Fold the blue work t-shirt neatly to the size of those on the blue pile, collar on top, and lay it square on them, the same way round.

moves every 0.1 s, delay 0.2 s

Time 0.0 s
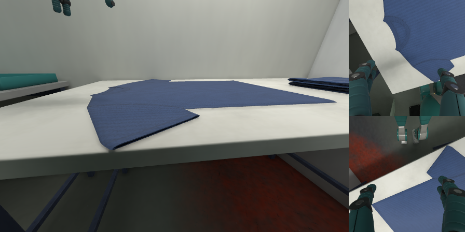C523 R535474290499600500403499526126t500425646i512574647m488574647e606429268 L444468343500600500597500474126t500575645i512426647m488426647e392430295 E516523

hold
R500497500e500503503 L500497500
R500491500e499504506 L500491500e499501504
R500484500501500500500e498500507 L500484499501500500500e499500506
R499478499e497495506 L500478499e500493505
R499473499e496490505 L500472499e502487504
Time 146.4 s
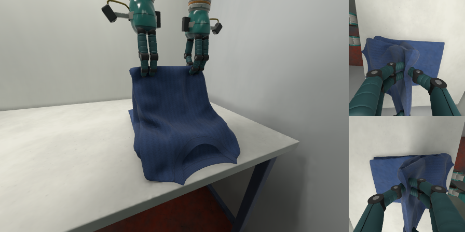C524 R514506357496599510543511410002t500492645i512510646m488511646e581456314 L479507341496599510457489590002t500508644i512489646m488489646e444448270 E478524

hold
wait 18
R499500499 L499500499
R499500498 L499500498 B502500499
R499500497 L499500496500499500500 B504500498
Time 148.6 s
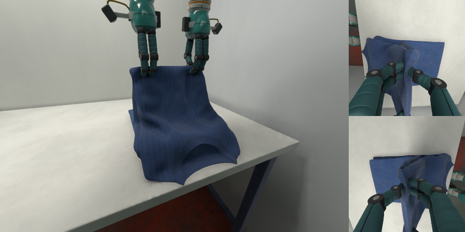C524 R514506357496599510543510410002t500492645i512510646m488511646e581456314 L479507341496599510457489590002t500508644i512489646m488489646e444448270 E478524

R499500496500499500500 L499500495 B505500497
R498500495 L498500494 B506499497
R498500492500499500500 L498500491499499500500 B508499496
R498500491 L498500490 B509499495
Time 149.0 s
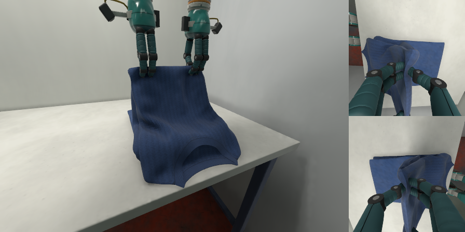C524 R514506356496599510543511411002t500492645i512510646m488511646e582456314 L478508339496599510457489589002t500508644i512489646m488489646e442447269 E478524

R497500491499499500500 L498500490500499500500 B510499495
R497500490499499500500 L498500488500498499500 B511499494
R497500488500498500500 L498500486 B512499494
R497500487 L497500486500499500500 B513499493
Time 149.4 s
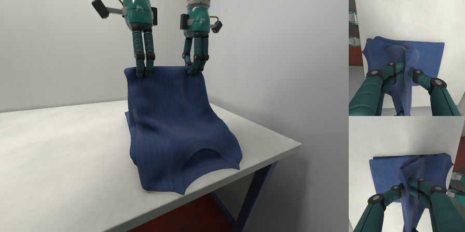C524 R513506352496599509544510411002t500492645i512510646m488511646e582456314 L478507334496599510455489589002t500508644i512489646m488489646e438445268 E478524

R497500487500498500500 L497500485500498500500 B514498493
R497500486 L498500484 B515498492
R497500485499499500500 L498500484499498500500 B515498492
R497500485499498500500 L497500483 B516499492
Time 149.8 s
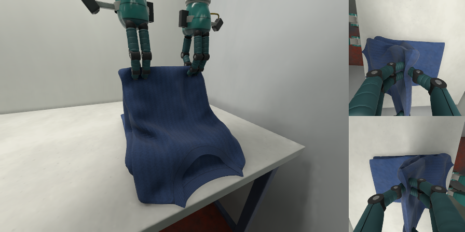C523 R512506347496599510547511412002t500492645i512510646m488511646e584455314 L477508328496599510453489588002t500508644i512489646m488489646e432442266 E478524

R496500485 L497500482500498500500 B516499492
R496500485500498500500e501495499 L497499483500498500500 B516498491
R497500484500498500500 L498500483499498500500e491491493 B516498491
R498500484500498500500 L499500482 B516498491
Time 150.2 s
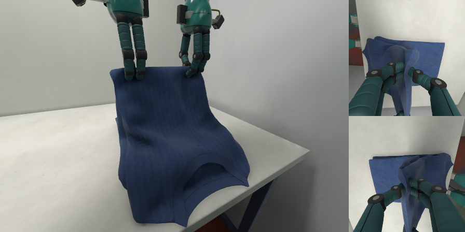C523 R510506339495599509549510413002t500492645i512510646m488511646e584455313 L476507320495599510451489586002t500508644i512489646m488489646e426439262 E478524

R497499484 L498499482500498500500 B516498492
R497499485499498500500 L498500483500498500500 B516499492
R497500485 L498500484 B516499492
R498500486500498500500 L498500484499499500500 B515498492
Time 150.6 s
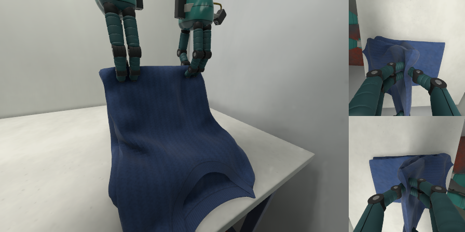C524 R509505332495599510551511415002t500492645i512510646m488511646e585453312 L475507312495599510449489585002t500508644i512489646m488489646e422435259 E478524

R498500487 L499500485500498500500 B514498493
R499500487499499500500 L500500485500498500500 B513499493
R498500487499499500500 L499500486 B512499493
R497500489500498500500 L498500487499499500500 B511499494
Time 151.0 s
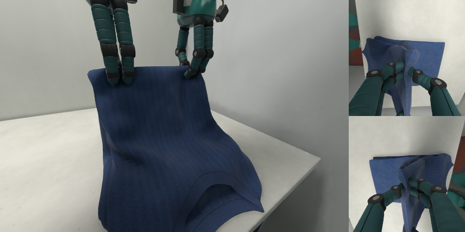C524 R508506326495599509553511416002t500492645i512510646m488511646e585453312 L475507305495599509447489584002t500508644i512489646m488489646e419433257 E478524

R498500491 L499500489 B510499495
R500499492 L500499491500499500500 B509499496
R500499493500499500500 L500500492 B507499496
R499500494 L500500493500499500500 B506499497
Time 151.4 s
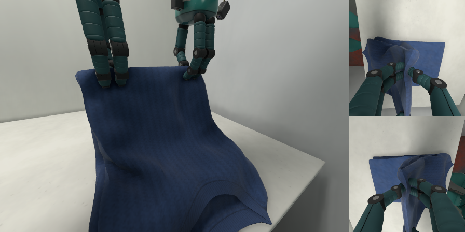C524 R507506322494599509554510417002t500492645i512510646m488511646e585453313 L474507300495599509446490584002t500508644i512489646m488489646e417432255 E478524

R499500495 L500500494 B505500497
R500500497 L500500497 B504500498
R500500498 L499500498
hold
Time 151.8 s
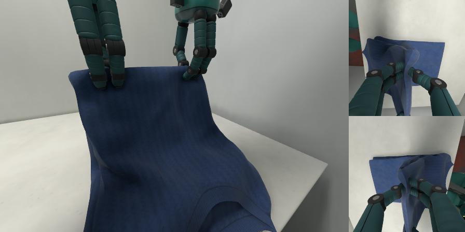C524 R507505319494599509555511417002t500492645i512510646m488511646e585453313 L474507297494599509445490583002t500508644i512489646m488489646e416431254 E478524

hold
hold
hold
hold
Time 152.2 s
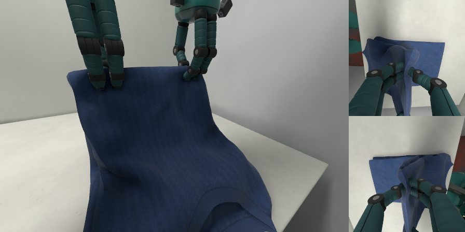C523 R507505319494599509555511417002t500492645i512510646m488511646e585453313 L474507297494599509445490583002t500508644i512489646m488489646e415431255 E478524

hold
hold
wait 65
R499500501500499500500 L500500500500499500500
R498501502 L500501501
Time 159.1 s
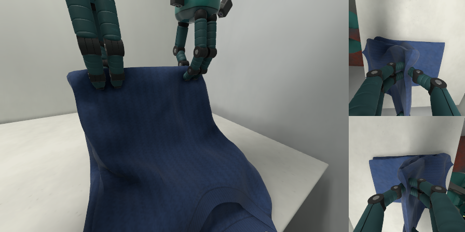C524 R507506319494599509555511417002t500492645i512510646m488511646e585453313 L474507297495599509445490583002t500508644i512489646m488489646e415431255 E478524

R498503503500499499500 L498502503
R497504504 L497504504
R496505506 L496505506499499499500
R495506507499500500500 L495506508
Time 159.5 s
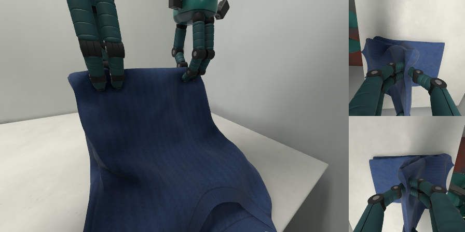C524 R506506320495599509556510418002t500492645i512510646m488511646e584453313 L473508298494599509445490583002t500508644i512489646m488489646e416431255 E478524

R494507509 L494507509
R493508510499500499500 L493509510499500500500
R493510511 L492510511499500499500
R492511512499500499500 L492510512
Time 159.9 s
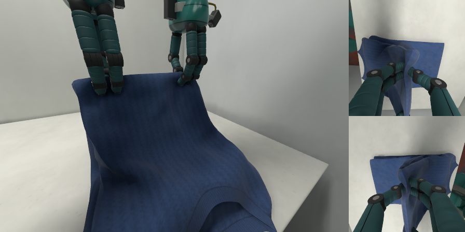C524 R504509323495600508556509418002t500492645i512510646m488511646e582455314 L472510301495600508444491582002t500508644i512489646m488489646e415434256 E478524

R492510513 L492510513499500499500
R492510512499500500500 L492510512
R492510512499500500500 L492510512
R492510512 L492511512499500500500
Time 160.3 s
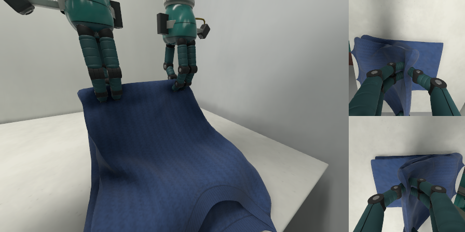C524 R500514329497600506556507417002t500492645i512510646m488511646e577458316 L468515307497600505444494583002t500508644i512489646m488489646e414438257 E478524

R492511512499500499500 L492511512499500499500
R492511512 L492510512499500499500
R492511512 L492510512
R492511512499500500500 L492511511499500499500
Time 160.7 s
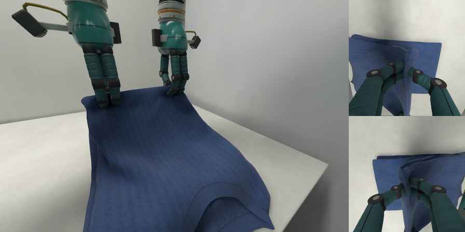C524 R497518333498600504556505417002t500492645i512510646m488511646e572461317 L464520311497600504444495583002t500508644i512489646m488489646e414443259 E478524

R492511512499500499500 L492511511
R492510512 L492510512499499499500
R492510511499500499500 L492511512
R493511511e487503501 L493511512499500500500
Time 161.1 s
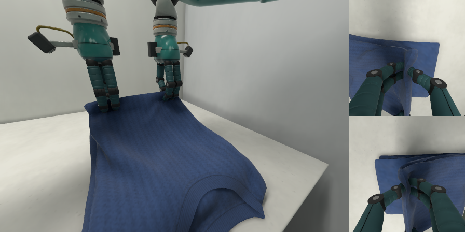C524 R494523338499600502556503417002t500492645i512510646m488511646e567464318 L461524316499600503444497583002t500508644i512489646m488489646e414447261 E478524

R493511512 L493511512499500500500
R492510512499499500500 L492511512499500499500
R492511512 L492511512499500499500
R492512512499500499500 L492511512499500499500
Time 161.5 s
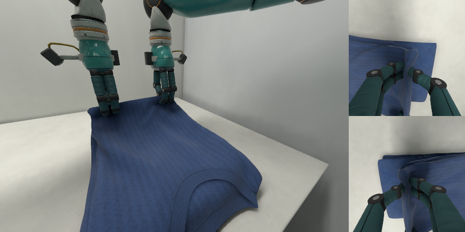C524 R490528344500600501556501417002t500492645i512510646m488511646e561466319 L457530322499600500444499583002t500508644i512489646m488489646e415452263 E478524

R493512512 L492511512
R493511511499500499500 L493512512499500499500
R492511512 L493511512
R492511512499500499500 L493511512499500500500
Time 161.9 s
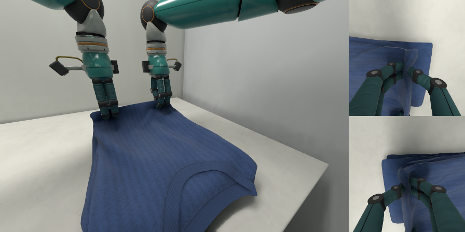C524 R486533349501600499556498417002t500492645i512510646m488511646e554470318 L453535327501600499444502583002t500508644i512489646m488489646e417457265 E478524

R492511511 L492512511499499500500
R492511511499500500500 L492511511499499499500
R493511511 L493511511499500499500
R493510511499500499500 L494511510
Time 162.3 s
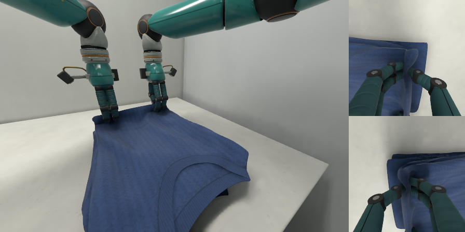C524 R483538354502600497556496417002t500492645i512510646m488511646e546473317 L450540332502600496444504583002t500508644i512489646m488489646e421463267 E478524

R494508510 L494509509500500500500
R494507508 L495507508499500500500
R496506506 L496506507
R497505505500500499500 L497505505i500521490
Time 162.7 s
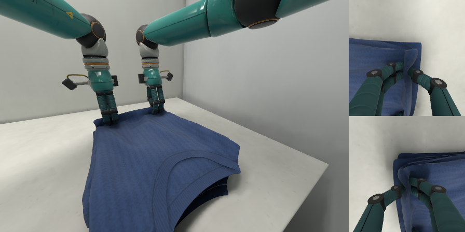C523 R480543358503600495556494417002t500492645i512510646m488511646e537476315 L447544336503600495444506583002t500508644i512489646m488489646e425468269 E478524

R498503504 L498504503
R498502503 L498503502
L499502502
hold
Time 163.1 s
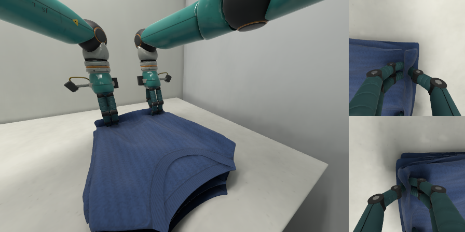C523 R479544360504600494556493417002t500492645i512510646m488511646e531478313 L446546338503600494444506583002t500508644i512488646m488489646e429471270 E478524

hold
L499502501500500499500
hold
hold
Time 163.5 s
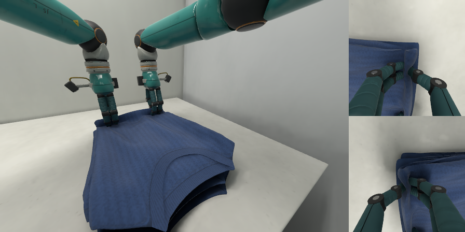C523 R479544360504600494556493417002t500492645i512510646m488511646e530478313 L446546338503600494444506583002t500508644i512488646m488489646e429471270 E478524

hold
E500507
E500528
E500553
E500568
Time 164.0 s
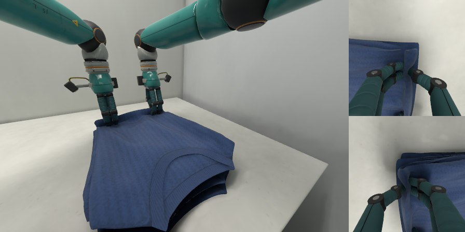C524 R479544360504600494556493417002t500492645i512510646m488511646e530478313 L446546338504600494444507583002t500508644i512488646m488489646e429472270 E478524

E500562
hold
hold
hold
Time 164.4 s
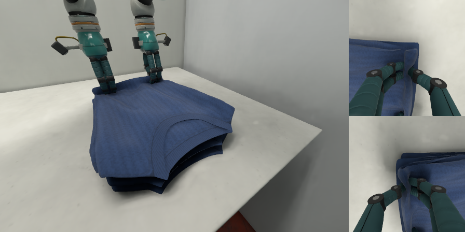C538 R479539361504600494556493417002t500492645i512510646m488511646e531472314 L446540339504600494444507583002t500508644i512488646m488489646e429466271 E478538

hold
hold
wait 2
R500500501499500500500t500525485i500481491m500480490 L500500501t500477486i500519491m500519491
R500499501499499501500t500508494i500496497m500495496 L500499501t500493495i500504497m500505497
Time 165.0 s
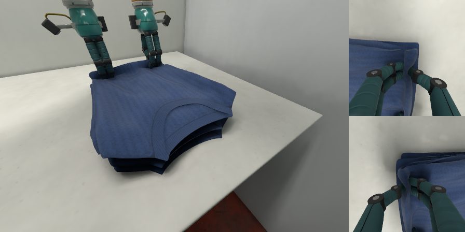C541 R479538362504600495556493417002t500492645i512510646m488511646e531471314 L446539339504600494444507583002t500508644i512488646m488489646e429465272 E478542

R499497502t500482500i500517500m500516500 L500498502t500518501i500484501m500484501
R499496502500500500500t500472501i500525501m500526501 L500496502t500529502i500474501m500474501
R499496501t500468501i500528501m500527501 L500496501t500531501i500473501m500472500
R499498500t500482500i500516500m500516500 L499498501t500518500i500484500m500484500
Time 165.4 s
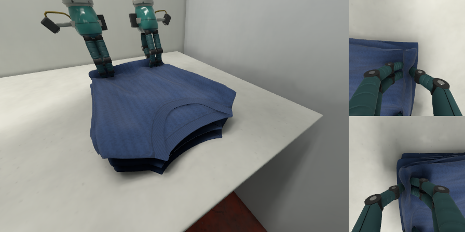C542 R479537362503600494556493418018t500484645i512518646m488518646e530471314 L446538340504600494444507583018t500517645i512481646m488482646e429464272 E478542

R498499501t500493500i500506500m500506500 L499499502t500506500i500494500
R498500503m500501500 L499500502500500501500i500499500m500499500
R498500503t500501500 L498500502t500499500
R498499502501500501500m500499500 L498500503i500501500
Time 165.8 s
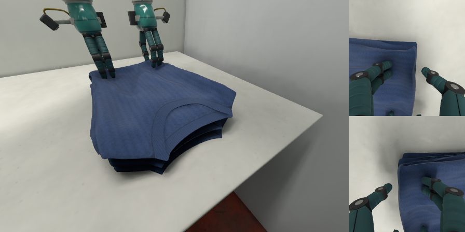C541 R478536362503600494556493418062t500460646i512538647m488539647e529470313 L446537341504600494444507583062t500540646i512461647m488461647e430464272 E478542

R498499503 L498500503501500500500
R499500504501500500500 L499500503
R497500503501500500500 L498500503501500501500
R498500503502500501500 L498500503501500501500
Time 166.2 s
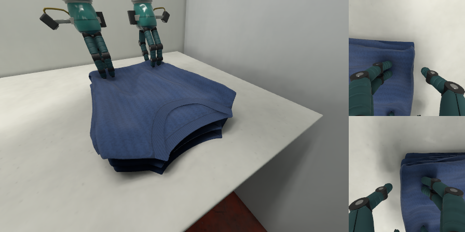C542 R477535364502600494556494418061t500461645i512538647m488538647e526470312 L445537342503600495444506583060t500539646i512462647m488461647e431465272 E478542

R499500502 L498500503501500501500
R499500503501500501500 L499500503502500501500
R498500502501500501500 L499500502
R498499501502500501500 L498499501501500501500
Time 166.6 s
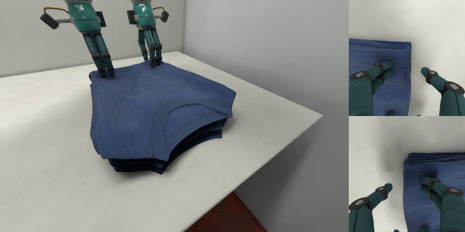C542 R477535365502600496556496417061t500461645i512538647m488538647e526470312 L444537343501600497444504583060t500539646i512462647m488461647e433465272 E478542

R500498502502500501500 L499497501502500501500
R500495502502500501500 L499494502503500501500
R499491501503500502500 L499491501503500502500
R499489501503500502500 L499489501503500502500
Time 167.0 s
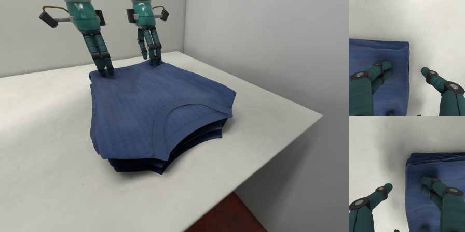C542 R476534366500600499556499417061t500461645i512538647m488538647e527470313 L443536344500600500444500583060t500539646i512462647m488461647e431464272 E478542

R500488500502500501500 L499487501502500501500
R500487500502500501500 L499487500502500501500
R500486500 L501486499
R501487499e506489502 L501487499
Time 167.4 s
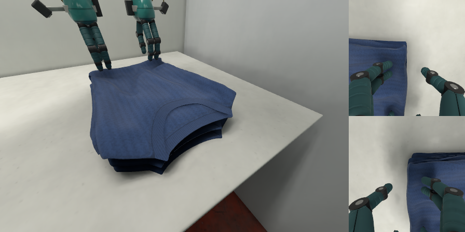C541 R475529366498600503556504417061t500461645i512538647m488538647e532467315 L443531344498600503444496583060t500539646i512462647m488461647e428459271 E478542

R502487497e507489502 L502486498500500500500
R503486496500500501500 L503486496
R503484494 L503484494
R505485493500500500500 L505485492500500500500
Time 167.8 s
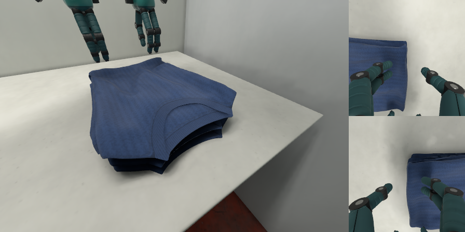C542 R476524366497600504556505418061t500461645i512538647m488538647e536463316 L443525344497600505444494583060t500539646i512462647m488461647e426455270 E478542

R505484492 L506483492
R506483490500500500500 L506484490
R508483489 L507483489500500500500
R509482488 L508482488
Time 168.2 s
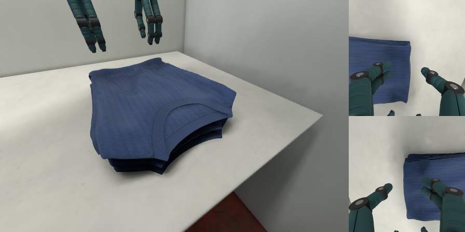C541 R478516362497600505556506418061t500461645i512538647m488538647e542459318 L446517340497600505444494583060t500539646i512462647m488461647e423449268 E478542

R509482487 L509481487
R509481486 L509481485500500500500e495481493
R510480485 L509480484
R511479484 L511479484
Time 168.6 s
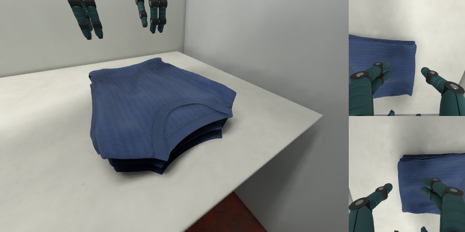C542 R482508357496600505556506418061t500461645i512538647m488538647e549455319 L450509335497600506444493583060t500539646i512462647m488461647e419443266 E478542

R512479482e519485499 L512479483
R512479482 L512479482
R509482486 L509483485
R506488490 L507487490
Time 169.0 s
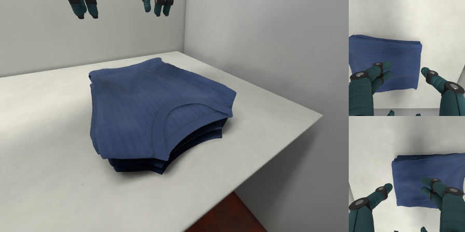C542 R487498350496600506556507418061t500461645i512538647m488538647e557449319 L454500328496600506444493583060t500539646i512462647m488461647e417434262 E478542

R503494495 L503494495
R501498499 L501498499
hold
hold
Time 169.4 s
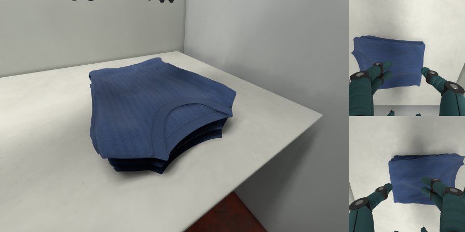C541 R490494346497600505556506418061t500461645i512538647m488538647e562446318 L457495324497600506444493583060t500539646i512462647m488461647e416430260 E478542

B499500500
B491500500
B478500500
B464500500
R502497495501500501500 L502497495501500501500 B452500500
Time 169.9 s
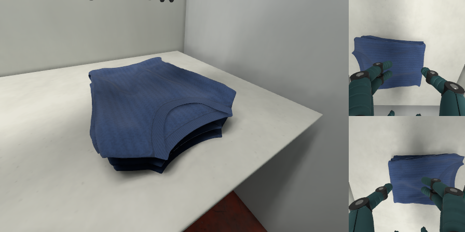C542 R490494346497600505556506418061t500461645i512538647m488538647e562446318 L457495324497600505444494583060t500539646i512462647m488461647e417430259 E478542

B445500500
B444500499
B449500499
B459500500
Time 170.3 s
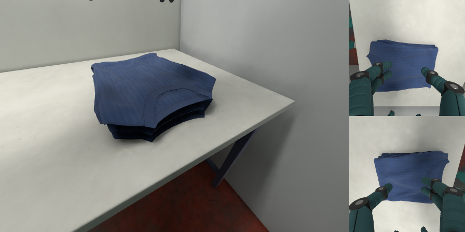C541 R490494346496600505556507418061t500461645i512538647m488538647e562446318 L457495324496600506444493583060t500539646i512462647m488461647e417430260 E478542

B473500500
B488500500
hold
hold
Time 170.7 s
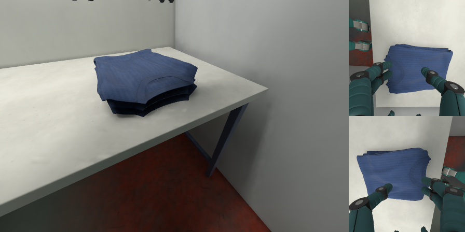C541 R490493346496600506556507418061t500461645i512538647m488538647e562446319 L457495324496600506444492583060t500539646i512462647m488461647e416430261 E478542

hold
hold
hold
hold
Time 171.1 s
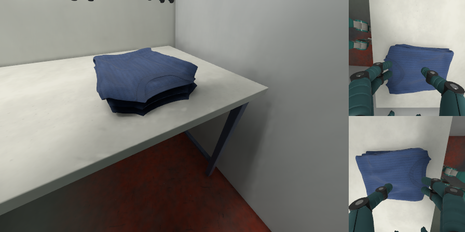C542 R490494346496600505556507418061t500461645i512538647m488538647e562446318 L457495324496600506444493583060t500539646i512462647m488461647e417430260 E478542

hold
hold
hold
hold
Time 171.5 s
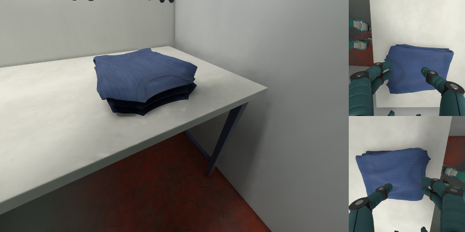C542 R490494346496600505556507418061t500461645i512538647m488538647e562446318 L457495324496600506444493583060t500539646i512462647m488461647e417430260 E478542

hold
hold
hold
hold
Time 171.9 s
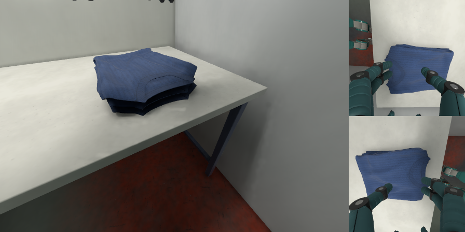C541 R490494346496600505556507418061t500461645i512538647m488538647e562446318 L457495324496600506444493583060t500539646i512462647m488461647e417430260 E478542

hold
hold
hold
hold
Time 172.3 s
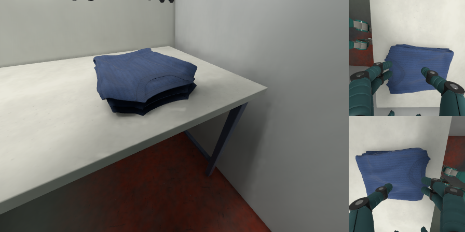C541 R490494346496600505556507418061t500461645i512538647m488538647e562446318 L457495324496600506444493583060t500539646i512462647m488461647e417430260 E478542

hold
hold
hold
hold
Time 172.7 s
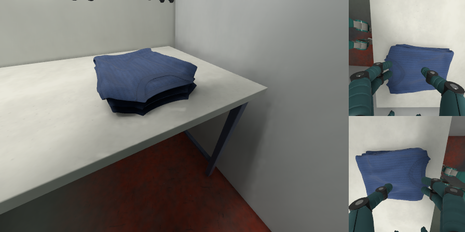C541 R490494346496600505556507418061t500461645i512538647m488538647e562446318 L457495324496600506444493583060t500539646i512462647m488461647e417430260 E478542

done
